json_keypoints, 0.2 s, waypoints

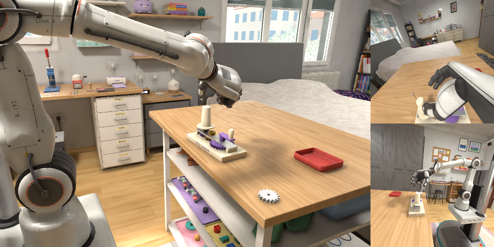R 607 115 198, 20 72 -67, 96 -27 0, 56, tips 21 28 177, 34 105 179, 9 105 178, -14 57 94, -31 56 85. Base. Camera 89 -616 393, 46 83 -32, 88 -48 0
{"arm": {"points": [583.2, 28.9, 278.8, 570.4, 124.9, 198.5, 643.5, 104.7, 198.5], "thumb": [21.3, 27.7, 176.6], "index": [33.5, 104.9, 178.5], "middle": [8.8, 104.9, 177.9], "ring": [-14.1, 57.0, 93.6], "little": [-30.7, 55.6, 84.6]}, "base": [0.0, 0.0, 0.000]}

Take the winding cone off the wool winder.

{"arm": {"points": [583.2, 34.3, 263.6, 570.5, 130.3, 183.3, 643.6, 110.0, 183.3], "thumb": [21.2, 28.2, 176.8], "middle": [8.8, 105.0, 177.9], "ring": [-14.2, 57.0, 93.7], "little": [-30.4, 55.6, 84.6]}}
